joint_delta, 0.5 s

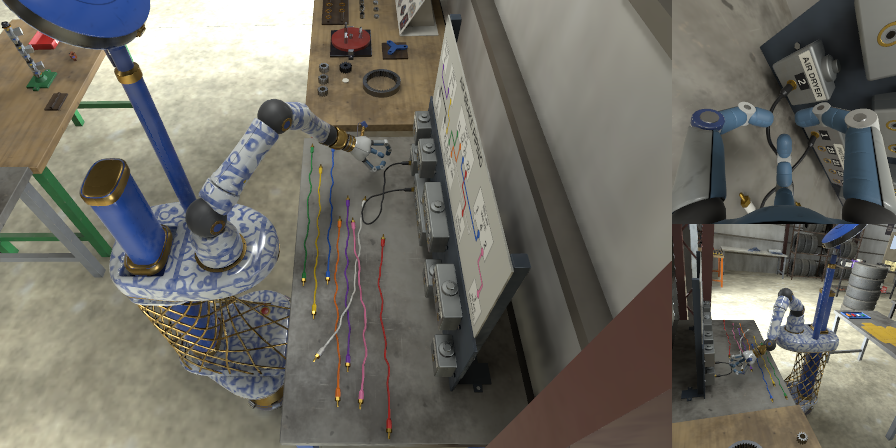R joints -48 53 6 90 74 -43 15, 587 426 114, 84 8 -53, 35 -83 43, 27, tips 0 -22 132, 19 11 133, -18 11 132. Torso joints 571. Base. Camera 475 -745 1305, -4 59 -81, 100 3 -3

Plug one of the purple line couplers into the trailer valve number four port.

R708387591709049729626501t500500500i500500500m500500500 B500500500
